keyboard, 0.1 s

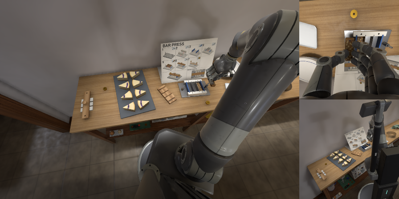R 448 610 493, -1 100 0, -100 -1 -5, 6, tips 0 -12 175, 30 17 178, 0 17 177, -30 17 177. Base. Camera 755, 0 88 47, 100 0 0

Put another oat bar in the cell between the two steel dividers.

> a21 f2 w2 q1 x6
